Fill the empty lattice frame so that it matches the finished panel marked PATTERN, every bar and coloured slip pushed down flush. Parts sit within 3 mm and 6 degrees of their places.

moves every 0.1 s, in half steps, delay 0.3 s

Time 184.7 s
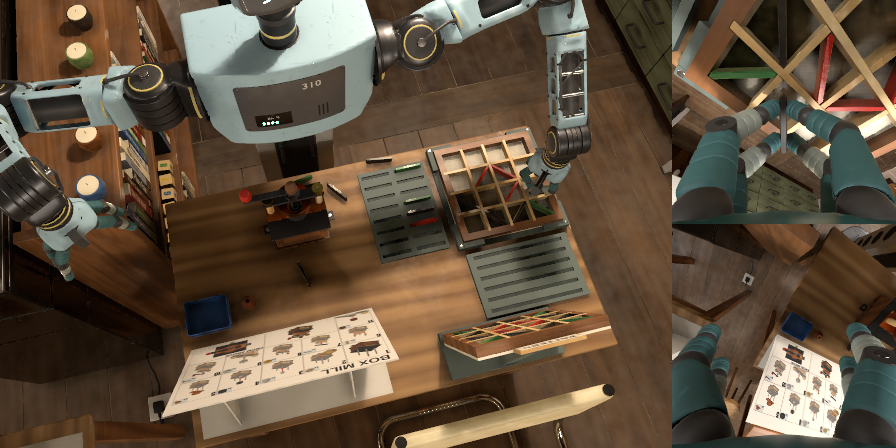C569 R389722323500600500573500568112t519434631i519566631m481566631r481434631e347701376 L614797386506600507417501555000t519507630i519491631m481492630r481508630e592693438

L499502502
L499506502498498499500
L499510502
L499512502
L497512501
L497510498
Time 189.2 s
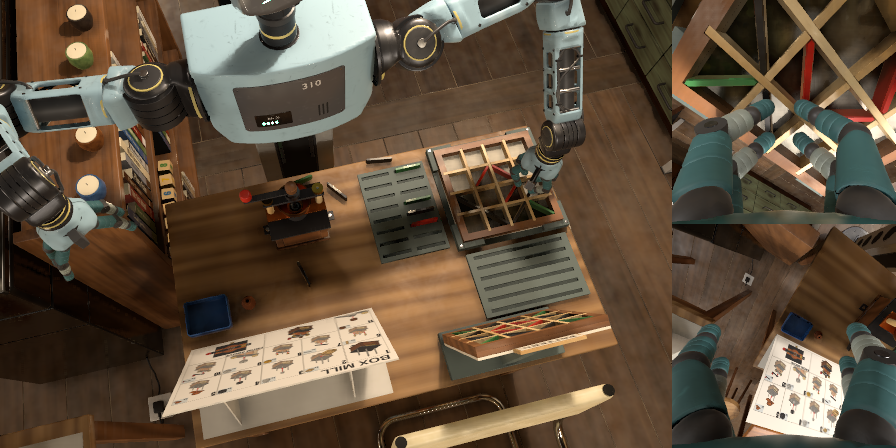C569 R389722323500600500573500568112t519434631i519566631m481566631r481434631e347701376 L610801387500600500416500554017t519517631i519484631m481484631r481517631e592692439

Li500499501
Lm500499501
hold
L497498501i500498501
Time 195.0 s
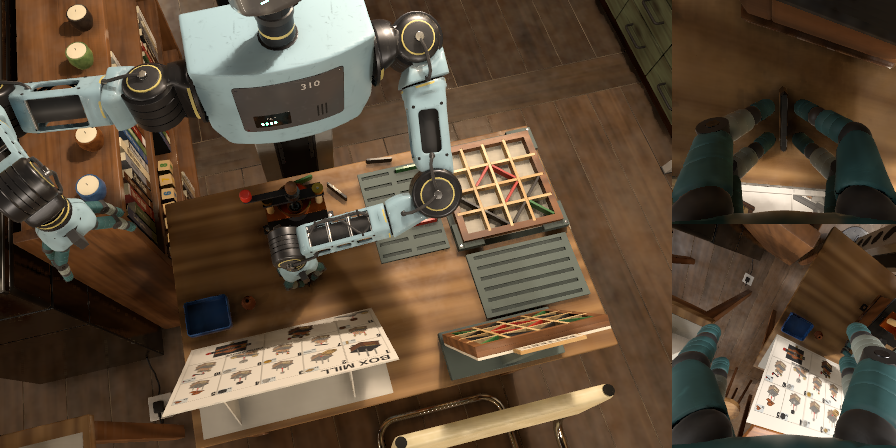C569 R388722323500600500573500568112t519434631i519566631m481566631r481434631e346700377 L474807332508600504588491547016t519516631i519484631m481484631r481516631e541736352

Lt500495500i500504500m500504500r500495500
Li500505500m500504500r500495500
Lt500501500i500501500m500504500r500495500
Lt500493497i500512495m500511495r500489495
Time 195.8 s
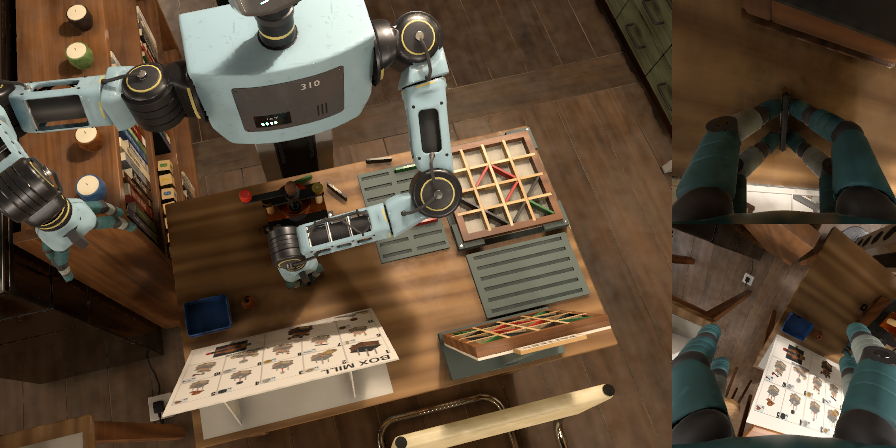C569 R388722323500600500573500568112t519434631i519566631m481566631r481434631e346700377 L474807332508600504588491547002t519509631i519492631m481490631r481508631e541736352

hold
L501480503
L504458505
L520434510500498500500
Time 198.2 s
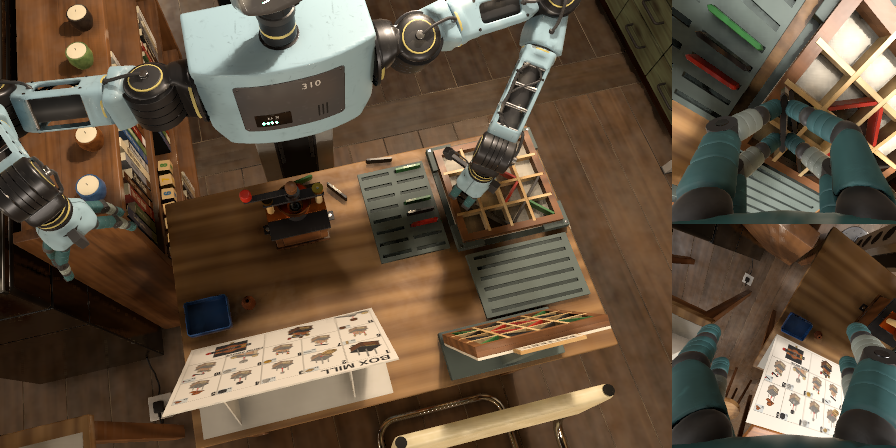C569 R389722323500600500573500568112t519434631i519566631m481566631r481434631e346701376 L575791378495600505562499579000t519508630i519492631m481491630r481507630e592697440

L646504584500486500500
L618520569500490500500
L584534550
L548534530i500541463
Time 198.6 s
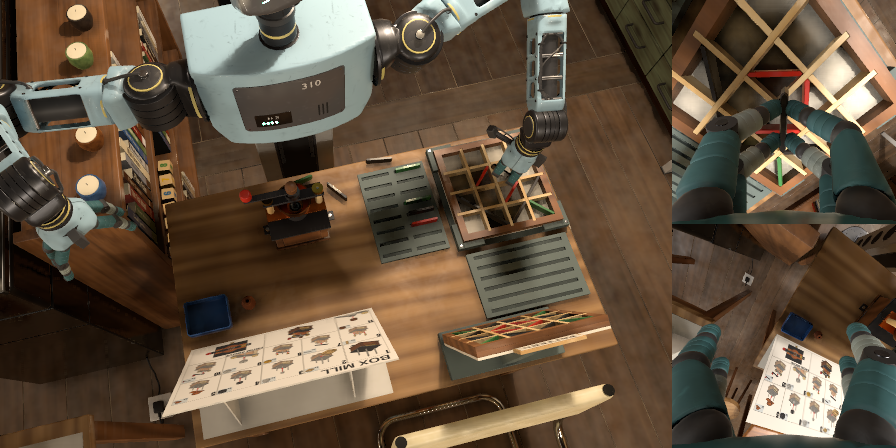C569 R389722323500600500573500568112t519434631i519566631m481566631r481434631e346701377 L600791392492600504554501584000t519508630i519492631m481491630r481507630e585693450

L522524514501498498500
hold
hold
hold
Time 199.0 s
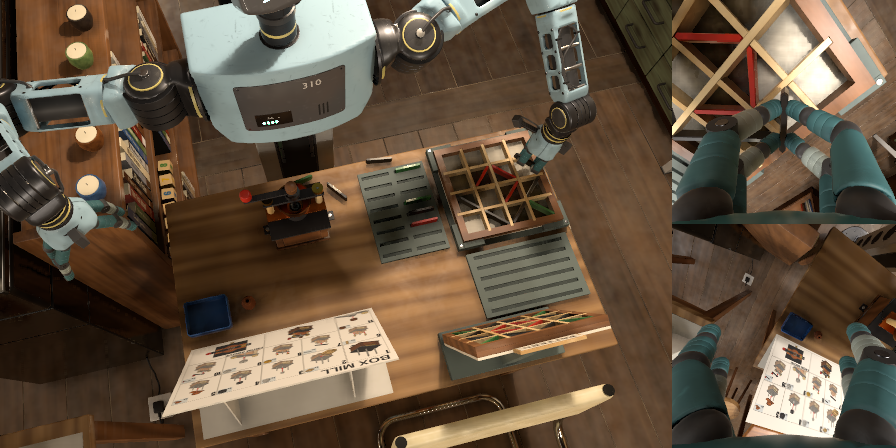C569 R389722323500600500573500568112t519434631i519566631m481566631r481434631e346701377 L610796399492600504552501586000t519508630i519492631m481491630r481507630e586693449

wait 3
L497500498
hold
Lt500474483m500541465
hold
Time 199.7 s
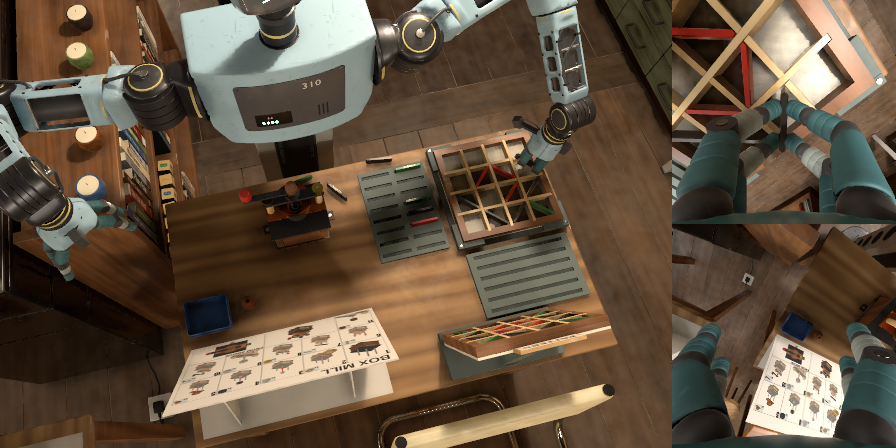C569 R389722323500600500573500568112t519434631i519566631m481566631r481434631e346701377 L611797399492600504551500586000t519508630i519492631m481491630r481507630e586694449

hold
L499502502
L499506502497500501500
L499510502
L500514500
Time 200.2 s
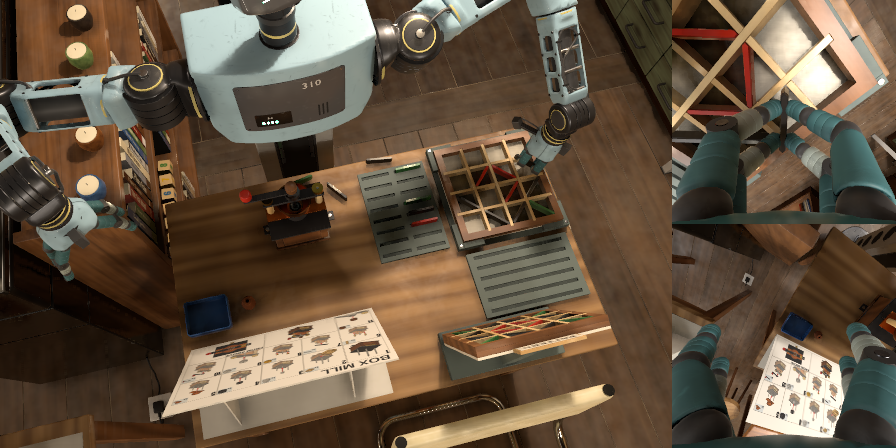C569 R389722323500600500573500568112t519434631i519566631m481566631r481434631e346701377 L611797399492600504551500586000t519508630i519492631m481491630r481507630e587694449

L500512500499500502500
L503508499
L506504499498500499500
L503504499496500495500
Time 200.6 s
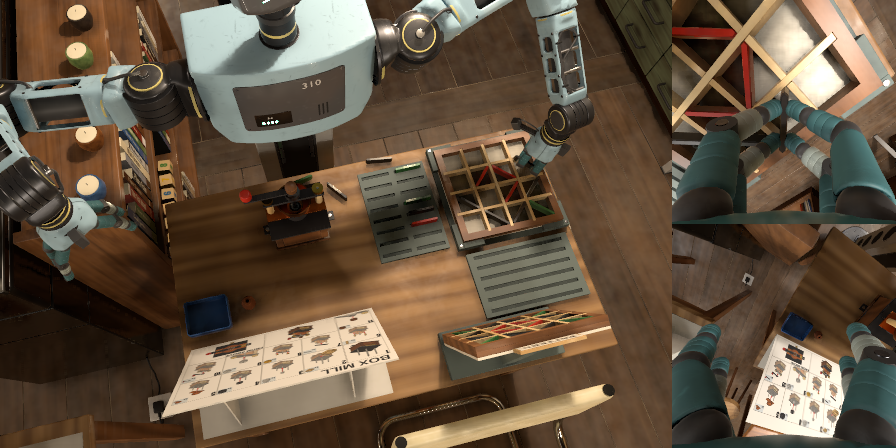C569 R389722323500600500573500568112t519434631i519566631m481566631r481434631e346701377 L610799399492600503551501586000t519508630i519492631m481491630r481507630e587694448

L500504500494500491500
L496506502493500489500
L496506502495500490500
L496506502495500492500
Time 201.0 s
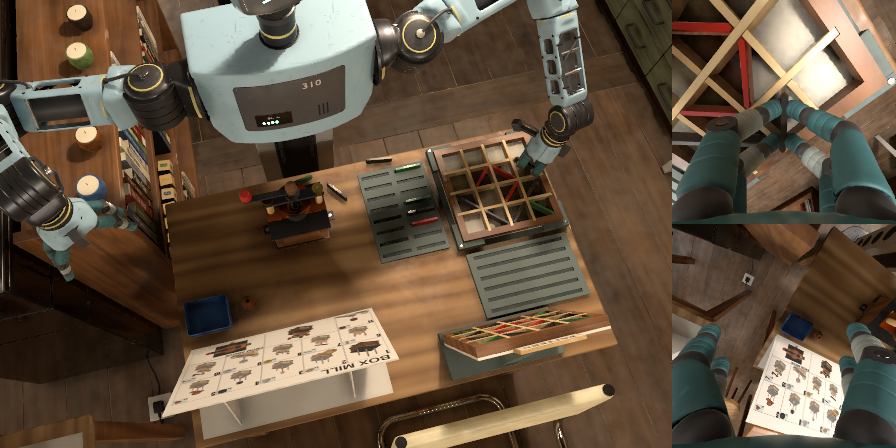C569 R389722323500600500573500568112t519434631i519566631m481566631r481434631e346701377 L611800399493600502551502586000t519508630i519492631m481491630r481507630e587695448

hold
hold
hold
hold
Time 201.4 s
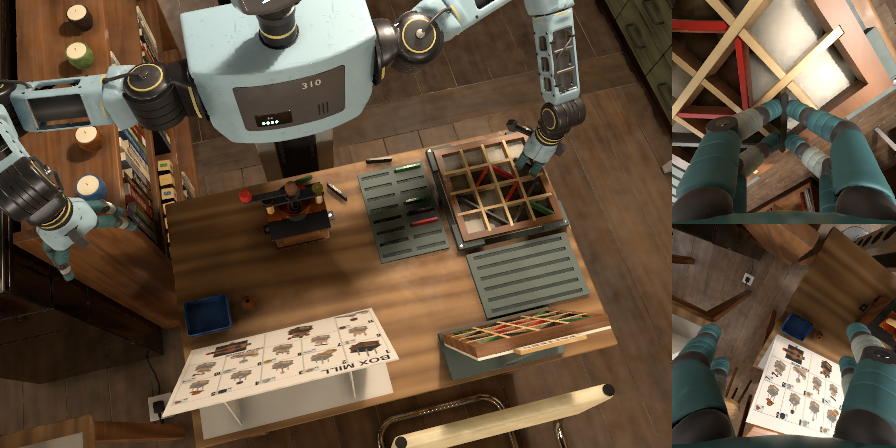C569 R389722323500600500573500568112t519434631i519566631m481566631r481434631e346701377 L611801399498600499551502586000t519508630i519492631m481491630r481507630e586694449

Lt500484492i500529481m500528482r500473483
Lt500497499i500506498m500505498r500495498
Lt500502500i500498500m500498500r500502500
Lt500503500i500496500m500496500r500504500
Lt500505500i500493500m500495500r500506500
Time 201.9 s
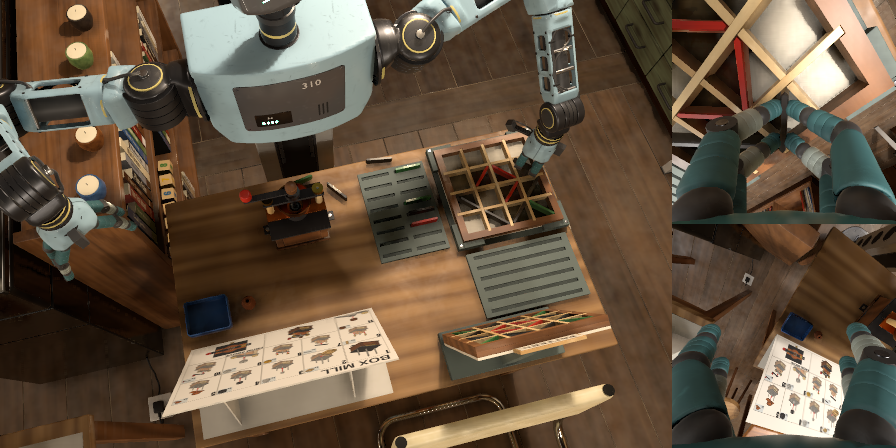C569 R389722323500600500573500568112t519434631i519566631m481566631r481434631e346701377 L611801399499600498551502586000t519508630i519492631m481491630r481507630e586693449

Lt500506500i500493499m500495500r500507500
Lt500504501i500495500r500507501
Li500498500r500504501
Lr500503500
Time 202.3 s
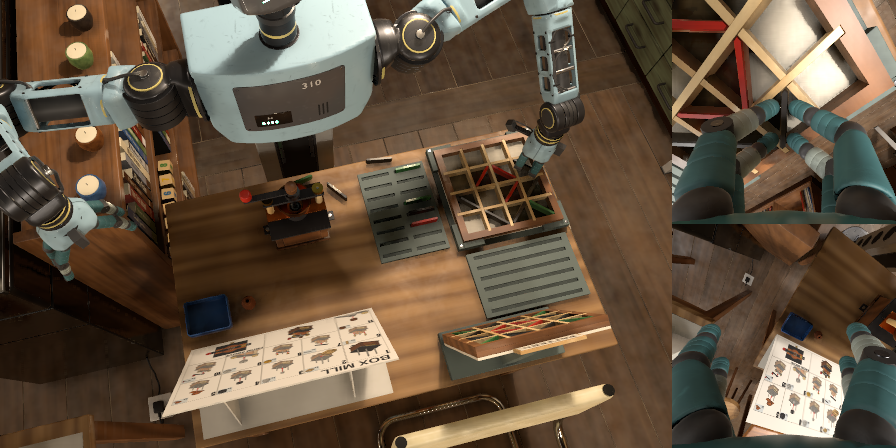C569 R389722323500600500573500568112t519434631i519566631m481566631r481434631e346701377 L611801399499600498551502586010t519513630i519487631m481486631r481512630e586693449

Lt500501500r500503500
hold
Lr500500501
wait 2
L498490499r500499500
L495478497
L490478486501500498500
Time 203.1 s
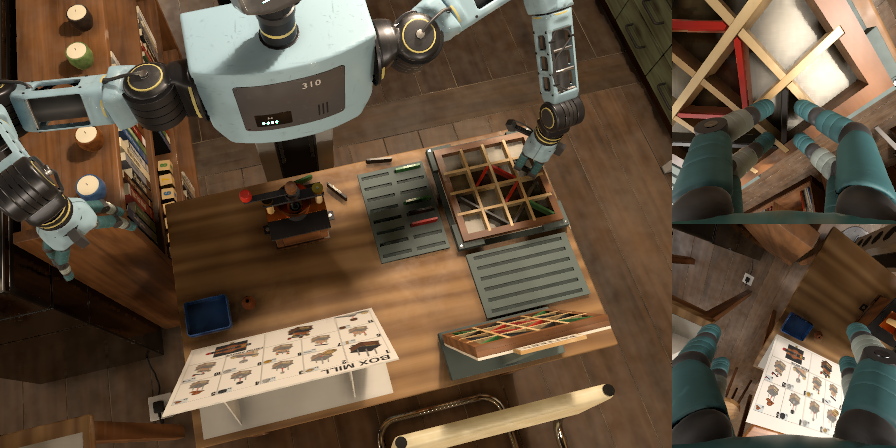C569 R389722323500600500573500568112t519434631i519566631m481566631r481434631e346701377 L611801399499600498551502586017t519517631i519483631m481483631r481517631e586693449

L482488479504500498500
L484504481
L491518488
L496520495
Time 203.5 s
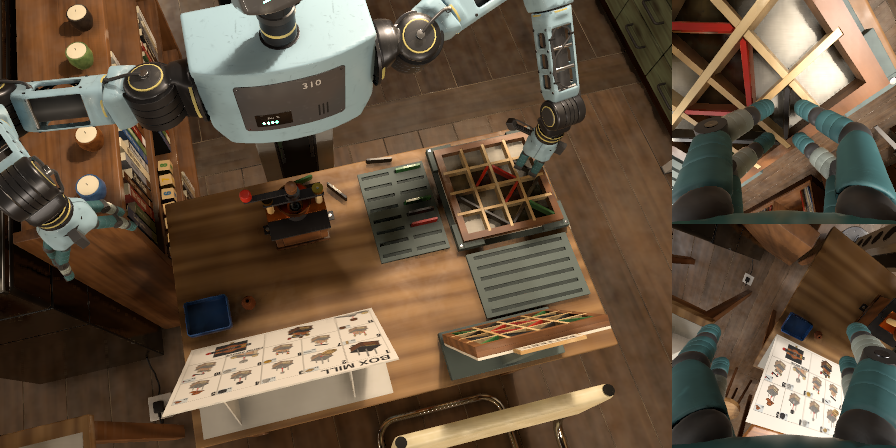C569 R389722323500600500573500568112t519434631i519566631m481566631r481434631e346701377 L610798398499600499551501586017t519517631i519483631m481483631r481517631e586693450

L498518499
hold
hold
hold
